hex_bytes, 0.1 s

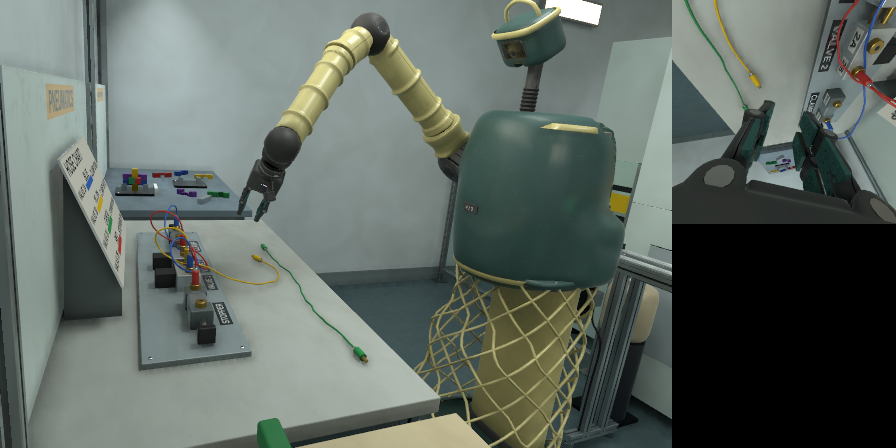R -203 276 1219, -37 80 48, -93 -33 -16, 36. Camera 448, 2 24 97, 100 -10 0

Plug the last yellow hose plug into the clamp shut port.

7C77C78527D079072DAE5
